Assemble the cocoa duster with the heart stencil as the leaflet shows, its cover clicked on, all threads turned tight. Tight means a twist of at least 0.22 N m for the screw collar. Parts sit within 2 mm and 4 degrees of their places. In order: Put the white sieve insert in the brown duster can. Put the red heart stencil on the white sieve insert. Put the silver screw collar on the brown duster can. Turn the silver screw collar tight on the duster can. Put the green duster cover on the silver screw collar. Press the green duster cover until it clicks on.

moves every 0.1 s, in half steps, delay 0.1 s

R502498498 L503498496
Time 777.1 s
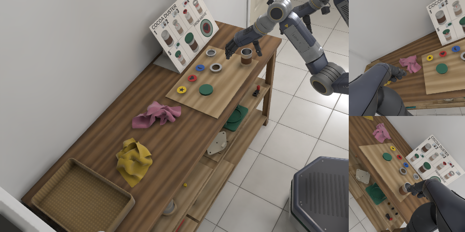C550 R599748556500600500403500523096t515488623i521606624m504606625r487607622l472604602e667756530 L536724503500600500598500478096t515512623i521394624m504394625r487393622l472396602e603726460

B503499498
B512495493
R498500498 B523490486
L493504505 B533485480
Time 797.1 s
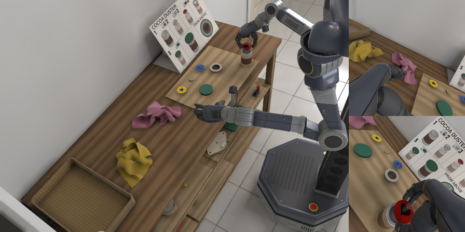C550 R550782583500600500403500523045t515516624i524577626m506576625r490541563l479539557e631760535 L497773484493557582600500509096t515512623i521394624m504394625r487393622l472396602e602754421

R502510500
R502520500
R502522500
R502520500
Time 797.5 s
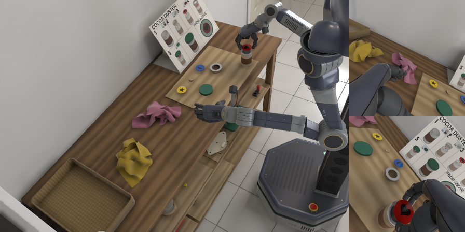C550 R550786583500600500403500523045t515516624i524577626m506576625r490541563l479539557e630760532 L497773484493557582600500509096t515512623i521394624m504394625r487393622l472396602e602754421

R502516500
R502512498
R502506498
hold
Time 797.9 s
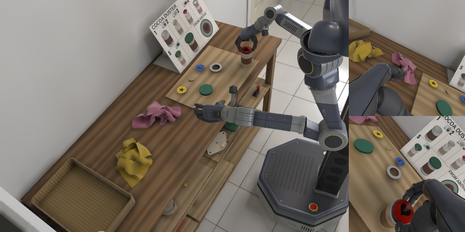C550 R550788583500600500403500523045t515516624i524577626m506576625r490541563l479539557e629759530 L497773484493557582600500509096t515512623i521394624m504394625r487393622l472396602e602754421

hold
R500502500
hold
hold
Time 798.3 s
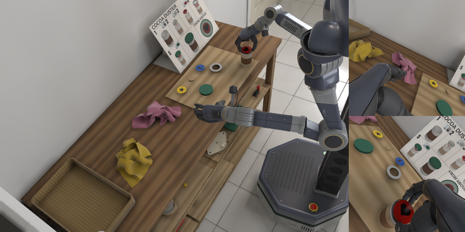C550 R550788583500600500403500523045t515516624i524577626m506576625r490541563l479539557e629760530 L497773484493557582600500509096t515512623i521394624m504394625r487393622l472396602e602754421

hold
Rt499502500m500499500
Rt500501500m500500501
Rt500498500i500502500m500502500
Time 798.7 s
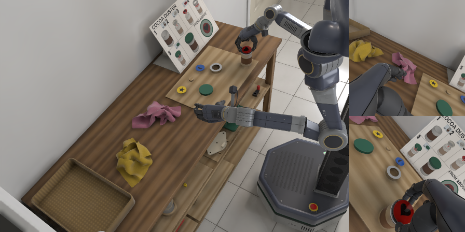C550 R550788583500600500403500523046t515516624i524577626m506576625r490541563l479539557e629760530 L497773484493557582600500509096t515512623i521394624m504394625r487393622l472396602e602754421

Rt500497500i500504500m500503500
Rt500496500i500505500m500505500
Rt500494500i500507500m500509501r500500501l500500501
Ri500505500m500510501r500500502l500500502
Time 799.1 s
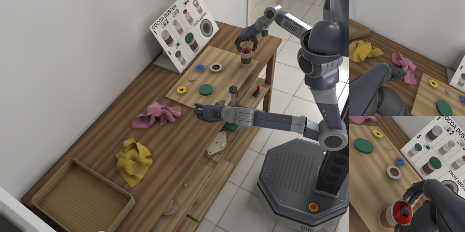C550 R550788583500600500403500523055t515511624i524583626m506580624r490541563l479539557e629760530 L497773484493557582600500509096t515512623i521394624m504394625r487393622l472396602e602754421

Rm501509501
Rm501506501r500500502
Rl500500501
R502492498r500499501
